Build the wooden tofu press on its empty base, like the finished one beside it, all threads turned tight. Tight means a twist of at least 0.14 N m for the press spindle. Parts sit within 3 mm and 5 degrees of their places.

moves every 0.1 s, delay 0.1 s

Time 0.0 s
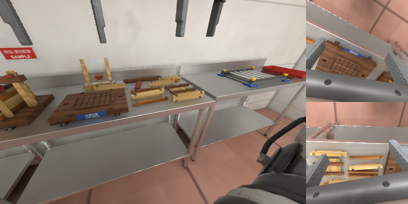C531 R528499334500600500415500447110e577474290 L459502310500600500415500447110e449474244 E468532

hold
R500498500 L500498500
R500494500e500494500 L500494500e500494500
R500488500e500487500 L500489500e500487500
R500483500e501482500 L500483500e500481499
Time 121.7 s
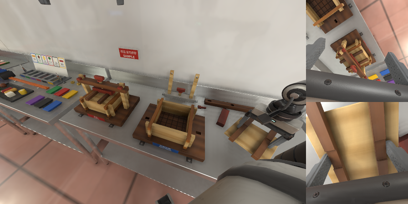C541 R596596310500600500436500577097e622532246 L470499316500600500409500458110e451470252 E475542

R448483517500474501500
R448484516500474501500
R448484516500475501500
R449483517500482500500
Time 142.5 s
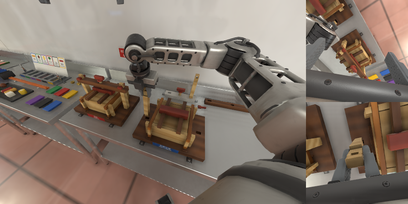C541 R492577346508597525594501466022e559529330 L470499316500600500409500458110e452470252 E475542

hold
hold
R500501501
R499502501500501499500
R499504501
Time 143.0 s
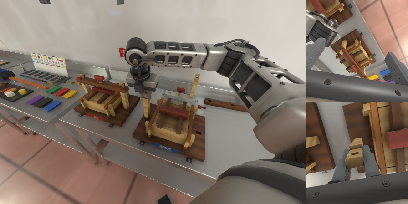C541 R492577346508597524594500466022e559529330 L470499316500600500409500458110e452470252 E475542

R500505500
R500505500
R500505500
R500506500
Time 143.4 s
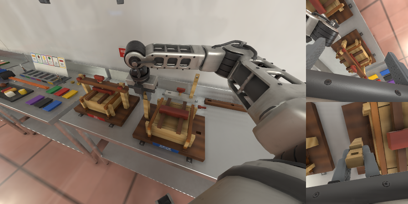C541 R492579346509597524594500465022e559530330 L470498316500600500409500458110e451470252 E475542

R500506500
R500506500
R500506501
R500506501
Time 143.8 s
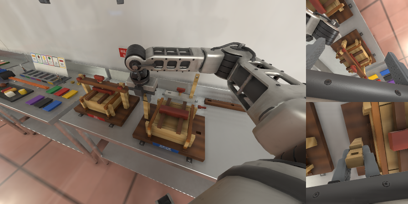C541 R492582346509597524594500465022e559531330 L470498316500600500409500458110e452470252 E475542

R500505500
R501503500
hold
hold
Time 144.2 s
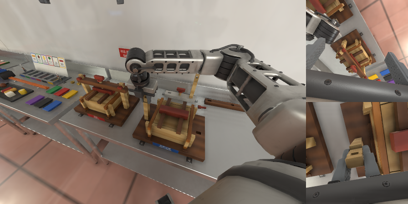C541 R492584346509597524594500465022e559532330 L470498316500600500409500458110e452470252 E475542

R500501500500500500514
hold
hold
hold
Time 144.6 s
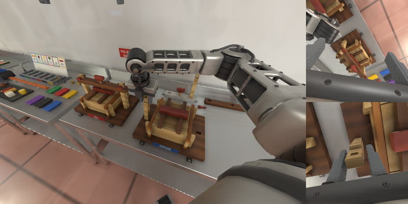C541 R492584346509597524594500465036e559532330 L470499316500600500409500458110e452470252 E475542

R500500500
hold
hold
hold
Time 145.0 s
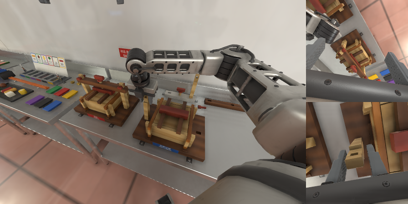C541 R492584346509597524594500465036e559532330 L470499316500600500409500458110e452470252 E475542

hold
R500483500
R501466501500499500500
R503459503500492499500
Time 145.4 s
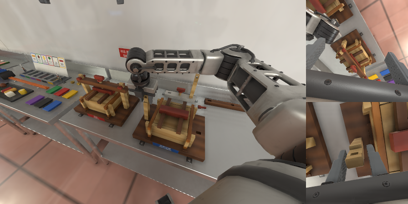C541 R492579346509597524594500466036e559529330 L470499316500600500409500458110e452470252 E475542

R509463506499483497500
R518476512498474496500
R525490517498467496503
R529498520498464496500
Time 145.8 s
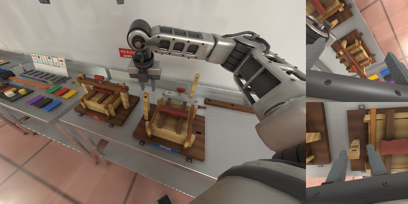C541 R498566350506597525600496494036e567525328 L470499316500600500409500458110e452470252 E475542

R529500520499463496500e532500490
R529501520499463496500e530500489
R529501520499463495500e527502489
R530501520498463495500e524503489
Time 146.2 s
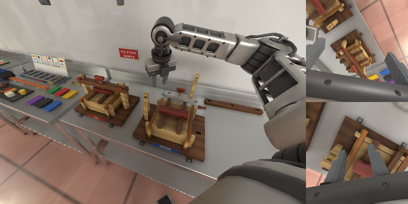C541 R510567358498597524588490546039e580526323 L470499316500600500409500458110e451470252 E475542

R530501519498463495500
R529501519499463496500
R529501519499462496500
R530500519498462495500
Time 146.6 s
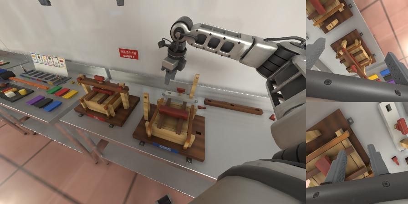C541 R523567366493598519550487586039e588527319 L470499316500600500409500458110e451470252 E475542

R530500519498463495500
R530501519499463495500
R531501519499463495500
R531501519499463495500
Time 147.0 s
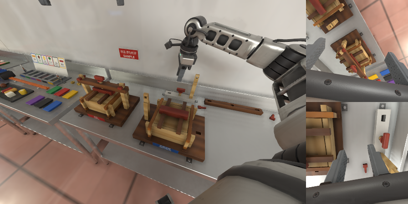C541 R536568375491599512497488599039e590528318 L470499316500600500409500458110e451470252 E475542

R530500519498462496500
R530500519498462495500
R531500519499463495500
R531501519499463495500
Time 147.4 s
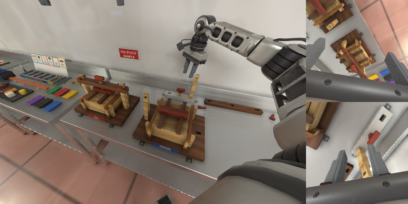C541 R549568383493600504445493583039e588527319 L470499316500600500409500458110e451470252 E475542

R531501519499463495500
R529501518499465496500
R526500516499469496500
R516500510499481497500
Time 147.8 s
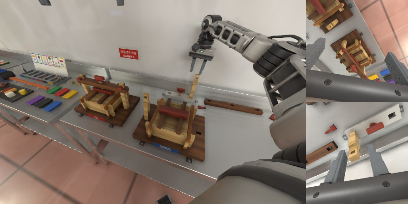C541 R562568391498600500411498545039e582526323 L470499316500600500409500458110e451470252 E475542

R506500504500492499500
hold
hold
R499513499
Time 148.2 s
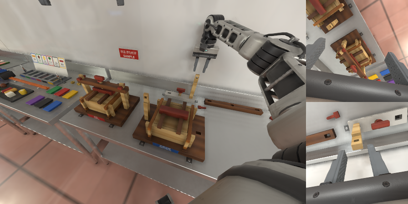C541 R565568392500600500406500534039e581526323 L470499316500600500409500458110e451470252 E475542

R499527499
R500535500
R501535500
R500528500
